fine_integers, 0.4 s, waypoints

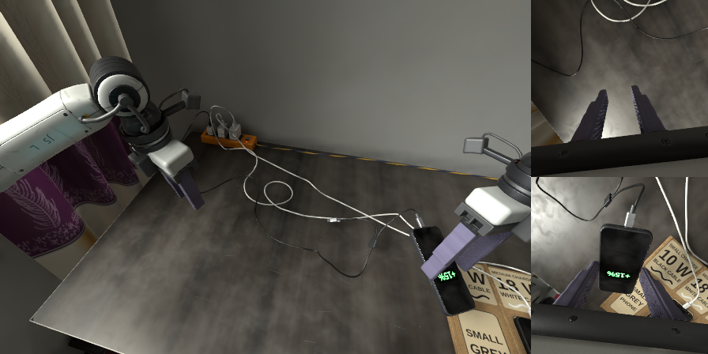R 380 -294 112, -13 15 -98, 34 -92 -19, 71. L 483 197 129, 14 -10 -98, -57 -82 0, 41. Base. Head 5 44. Camera 152 7 522, 72 6 -69, 9 -100 0
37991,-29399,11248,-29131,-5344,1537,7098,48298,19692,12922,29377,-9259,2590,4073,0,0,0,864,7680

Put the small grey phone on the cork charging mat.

35835,-35589,10525,-30219,39,5115,6110,48286,19694,12925,29359,-9271,2607,4073,1,-6,0,868,7656
